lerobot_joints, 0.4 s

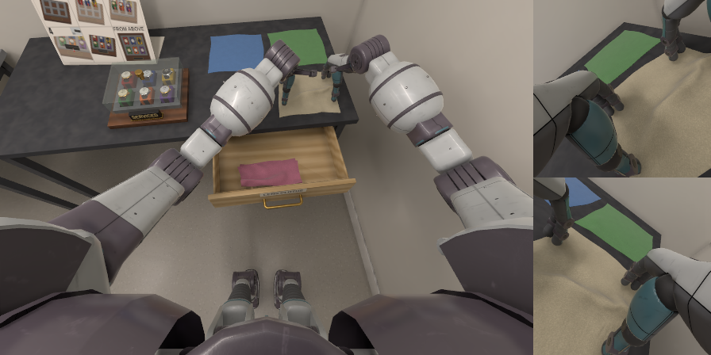R joints 44 35 -37 84 36 -60 18, 792 -260 875, 2 0 -100, 99 17 2, 103, tips 21 -2 154, 30 120 155, 6 122 155. L joints 45 6 -44 80 7 -74 39, 769 -75 874, 2 -1 -100, -100 7 -2, 89, tips 22 -3 154, 30 -112 155, 5 -113 154. Torso joints 565. Base. Head 0 66. Camera 92 0 1522, 41 0 -91, 0 -100 0
{"right_j1.pos": 43.8, "right_j2.pos": 35.1, "right_j3.pos": -37.4, "right_j4.pos": 83.8, "right_j5.pos": 35.6, "right_j6.pos": -60.0, "right_j7.pos": 18.4, "right_grip.pos": 86, "right_thumb_x.pos": 21.5, "right_thumb_y.pos": -2.3, "right_thumb_z.pos": 154.3, "right_index_x.pos": 30.0, "right_index_y.pos": 119.6, "right_index_z.pos": 155.3, "right_middle_x.pos": 5.6, "right_middle_y.pos": 122.3, "right_middle_z.pos": 154.6, "left_j1.pos": 45.3, "left_j2.pos": 6.3, "left_j3.pos": -43.7, "left_j4.pos": 80.5, "left_j5.pos": 6.8, "left_j6.pos": -74.0, "left_j7.pos": 39.1, "left_grip.pos": 75, "left_thumb_x.pos": 21.5, "left_thumb_y.pos": -3.3, "left_thumb_z.pos": 153.7, "left_index_x.pos": 29.7, "left_index_y.pos": -111.7, "left_index_z.pos": 154.7, "left_middle_x.pos": 5.4, "left_middle_y.pos": -113.4, "left_middle_z.pos": 154.5, "t1.pos": 565.2, "forward.pos": 0.0, "left.pos": 0.0, "turn_left.pos": 0.0, "pan.pos": 0.0, "tilt.pos": 65.9}

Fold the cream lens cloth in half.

{"right_j1.pos": 43.9, "right_j2.pos": 34.9, "right_j3.pos": -37.5, "right_j4.pos": 83.7, "right_j5.pos": 35.4, "right_j6.pos": -60.1, "right_j7.pos": 18.5, "right_grip.pos": 78, "right_thumb_x.pos": 21.4, "right_thumb_y.pos": 1.5, "right_thumb_z.pos": 153.5, "right_index_x.pos": 30.0, "right_index_y.pos": 114.0, "right_index_z.pos": 154.8, "right_middle_x.pos": 5.7, "right_middle_y.pos": 114.4, "right_middle_z.pos": 154.7, "left_j1.pos": 45.8, "left_j2.pos": 6.0, "left_j3.pos": -43.5, "left_j4.pos": 79.2, "left_j5.pos": 6.6, "left_j6.pos": -73.7, "left_j7.pos": 39.2, "left_grip.pos": 68, "left_thumb_x.pos": 21.6, "left_thumb_y.pos": -7.2, "left_thumb_z.pos": 153.7, "left_index_x.pos": 29.7, "left_index_y.pos": -108.3, "left_index_z.pos": 154.8, "left_middle_x.pos": 5.4, "left_middle_y.pos": -109.8, "left_middle_z.pos": 154.5, "t1.pos": 565.2, "forward.pos": -0.1, "left.pos": 0.0, "turn_left.pos": 0.0, "pan.pos": -0.2, "tilt.pos": 65.9}
